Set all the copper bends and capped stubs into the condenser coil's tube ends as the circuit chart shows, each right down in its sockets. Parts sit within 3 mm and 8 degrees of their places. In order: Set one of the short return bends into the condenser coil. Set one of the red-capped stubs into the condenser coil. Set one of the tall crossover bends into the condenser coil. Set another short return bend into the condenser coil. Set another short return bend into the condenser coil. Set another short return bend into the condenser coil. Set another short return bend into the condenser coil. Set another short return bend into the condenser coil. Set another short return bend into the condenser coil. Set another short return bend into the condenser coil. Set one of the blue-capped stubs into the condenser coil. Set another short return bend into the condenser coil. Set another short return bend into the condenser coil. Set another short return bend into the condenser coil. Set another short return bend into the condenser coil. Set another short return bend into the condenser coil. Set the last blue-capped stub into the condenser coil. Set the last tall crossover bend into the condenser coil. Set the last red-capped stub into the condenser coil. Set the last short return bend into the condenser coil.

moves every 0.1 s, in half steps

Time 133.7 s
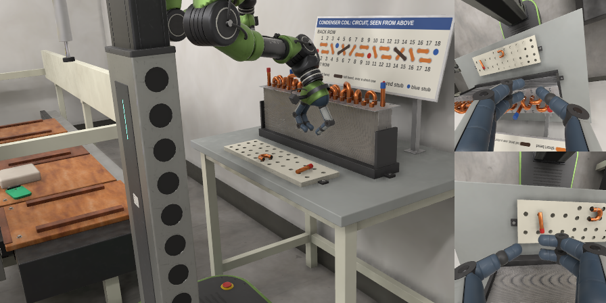C517 R554598587496600508441491580023t500480630i512520630m488519630e490514537 L516550702505596472485528595017t500518646i512483647m488483647e452517650

R469552529496496496500 L447504522499474501500
R469554529496496496500 L447506522499474501500
R471554527496494496500 L447508522497474500500
R472552526493494496500 L447512519497474500500
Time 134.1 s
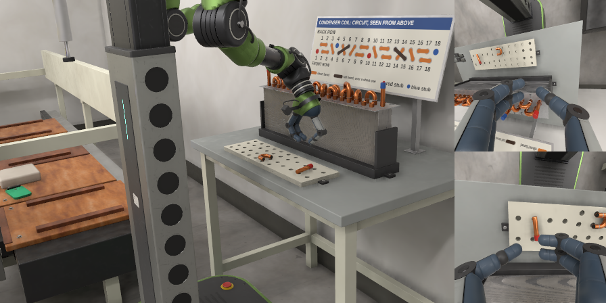C517 R550605592498600506440494579023t500480630i512520630m488519630e495515537 L510550705508596472474529592017t500518646i512483647m488483647e450517648

R475550523493494496500 L447516519499474499500
R481546518493494496500 L450522519499474499500
R485544511495494494500 L454526518500476500500
R491540508496496496500 L460530516500480500500
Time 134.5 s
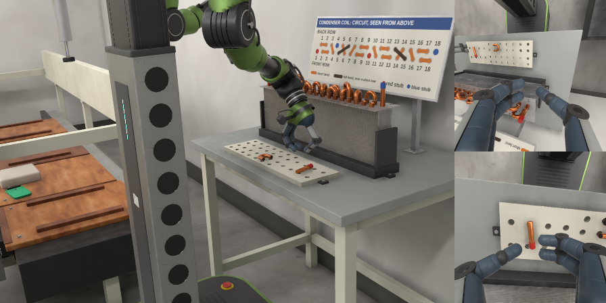C517 R547614595501600502437499577023t500480630i512520630m488519630e500516540 L501554709513595472460531586017t500518646i512483647m488483647e449517644

R494538503 L467532512499486501500
R499532501 L477532508500492500500
R500528500 L486530505
R499522499 L491526503
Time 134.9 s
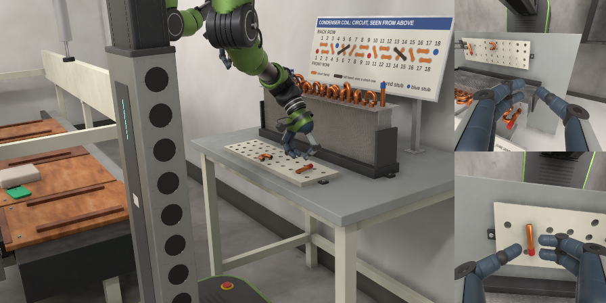C517 R547619595501600501436500577023t500480630i512520630m488519630e502517543 L498559711515595473456531584017t500518646i512483647m488483647e448517642

R499518499 L494520500
hold
hold
hold
